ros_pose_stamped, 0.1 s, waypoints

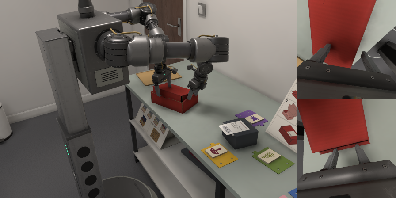R 522 -90 80, -11 33 -94, 95 31 0, 50. L 421 40 95, 13 5 -99, -94 -32 -14, 91. Base. Camera -273 -1158 809, 39 78 -48, 87 -48 -8
right_pose: {position: {x: 0.5219, y: -0.0902, z: 0.0804}, orientation: {x: -0.578, y: -0.796, z: -0.105, w: 0.145}}
right_gripper: {position: 0.0496}
left_pose: {position: {x: 0.4212, y: 0.0402, z: 0.0947}, orientation: {x: -0.811, y: 0.580, z: -0.042, w: 0.058}}
left_gripper: {position: 0.0907}
base: {forward: 0.0000, left: 0.0000, turn_left: 0.000}

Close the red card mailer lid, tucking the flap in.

right_pose: {position: {x: 0.5217, y: -0.0907, z: 0.0740}, orientation: {x: -0.580, y: -0.796, z: -0.102, w: 0.139}}
left_pose: {position: {x: 0.4170, y: 0.0390, z: 0.0854}, orientation: {x: -0.814, y: 0.581, z: -0.016, w: 0.018}}
left_gripper: {position: 0.0902}
base: {forward: 0.0001, left: 0.0000, turn_left: -0.001}
